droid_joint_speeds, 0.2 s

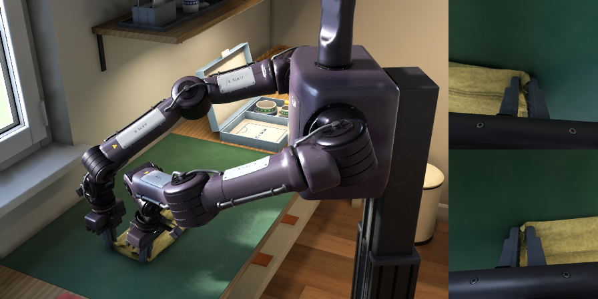R joints 80 2 -130 33 -61 24 -16, 615 -166 16, -3 -7 -100, -56 -83 7, 8. L joints 70 -1 -100 61 -58 -15 114, 512 -99 16, 16 -18 -97, 56 83 -6, 10. Torso joints 788. Base. Camera 301 1093 954, -1 -89 -46, -100 2 -2

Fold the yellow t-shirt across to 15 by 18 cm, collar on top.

[0.01, 0.02, 0.01, 0.04, 0.00, -0.02, 0.00, 0.93, 0.00, -0.01, 0.00, -0.01, -0.01, 0.00, 0.01, 0.94, 0.000, 0.000, 0.000, 0.00]
